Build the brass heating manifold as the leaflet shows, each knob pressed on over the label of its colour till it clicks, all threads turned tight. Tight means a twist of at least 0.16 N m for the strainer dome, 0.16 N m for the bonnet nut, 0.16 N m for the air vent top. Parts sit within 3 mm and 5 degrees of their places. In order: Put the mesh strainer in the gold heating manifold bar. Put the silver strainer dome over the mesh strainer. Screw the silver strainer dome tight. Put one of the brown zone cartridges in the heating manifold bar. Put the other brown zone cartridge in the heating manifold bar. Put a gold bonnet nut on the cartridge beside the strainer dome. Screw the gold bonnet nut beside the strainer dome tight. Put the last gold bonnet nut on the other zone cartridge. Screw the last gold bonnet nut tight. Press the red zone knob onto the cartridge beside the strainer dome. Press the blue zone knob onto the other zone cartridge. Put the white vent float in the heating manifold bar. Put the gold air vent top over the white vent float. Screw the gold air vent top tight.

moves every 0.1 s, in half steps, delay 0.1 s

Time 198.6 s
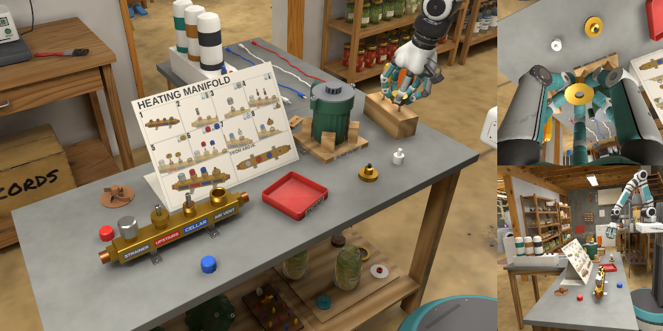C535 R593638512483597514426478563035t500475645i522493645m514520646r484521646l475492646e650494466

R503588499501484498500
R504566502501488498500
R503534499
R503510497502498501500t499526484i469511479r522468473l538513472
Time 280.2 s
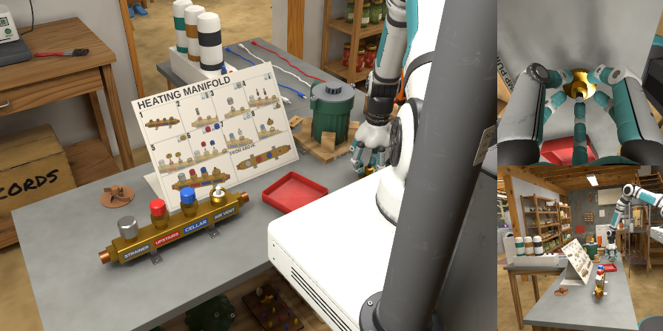C535 R578683502500600500456500410042t500471646i527491646m517524646r483523646l472491647e571533450

hold
Rt500501500i499500500m499499500r501499500l502500500
Rt500504500i496501500m497496500r503497500l505501500
hold
Rt500504500i496501500m497496500r503496500l505502500
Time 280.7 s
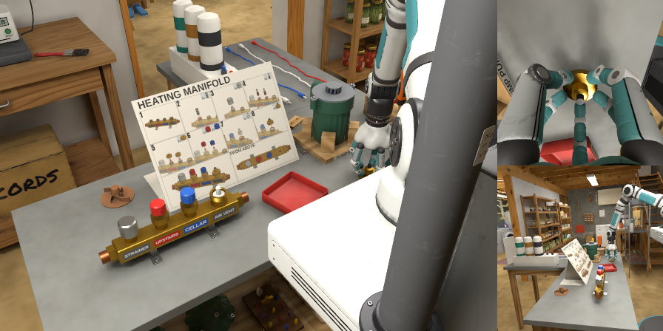C535 R578683502500600500456500410037t500474646i525492646m515521647r485521646l475492647e571533450

Rt500504500i496501500m497496500r503496500l505502500
Rt500504500i496501500m497496500r503496500l505502500
Rt500504500i496501500m497496500r503496500l505502500
Rt500504500i496501500m497496500r503496500l505502500
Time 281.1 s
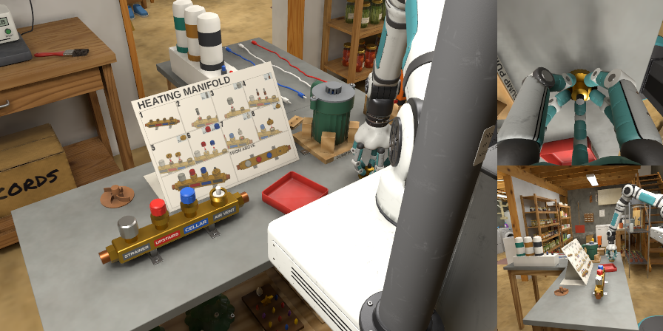C535 R578683502500600500456500410027t500478646i521493646m512517647r488517647l481494647e571533450

Rt500504500i496502500m497496500r503496500l505502500
Rt500504500i495502500m497496500r500500499l501500500
Rt500504500i495502500m500500499r499500499
Ri500500499
Rt500505497i491503495m493491494r507490495l512505494
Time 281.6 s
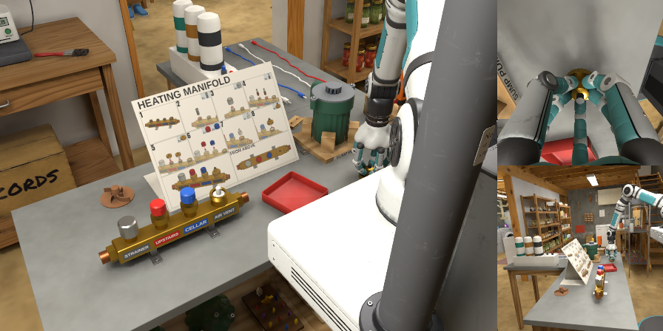C535 R578683502500600500456500410022t500483647i517495647m511515647r488517647l482494648e571533450

Rt500510494i485505490m488484490r512484491l519507489
Rt500511493i483505490m488483489r512484490l520507488
hold
Ri483506490r511485490l519508489
Ri483507490m488484489
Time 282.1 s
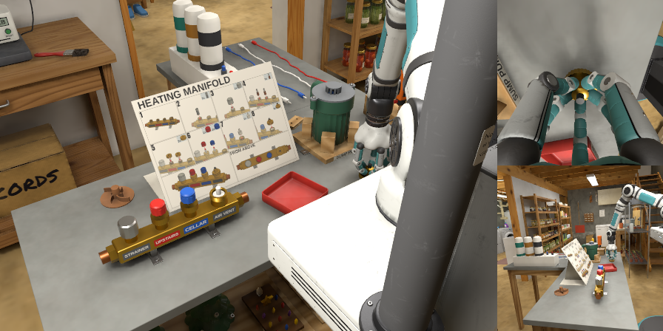C535 R578683502500600500456500410018t500484646i516494646m511514646r490515646l484494647e571533450

Rt500512493i483507489r511484489l519508488
R499492497i482507489m487483488l520509487
R492468494502498501500r511483489
R477446488504494500500i481508488m486483487r512483488
R445444476510486498500t500513492m486482487r512482488l521509486
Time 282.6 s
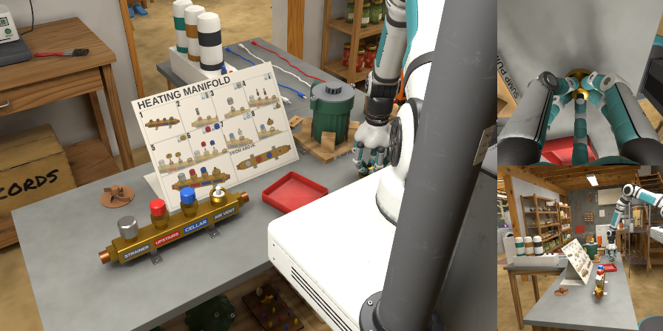C535 R576679502499600501457501410018t500484646i516494646m510514647r490515646l484494647e569528447

R416460463514478498500t500514491i479509486m485480485r513480486l523510484
R401468457516474498500t500515491r514480485l524510483
R402470455515472500500
R404470456514472502500l524510484
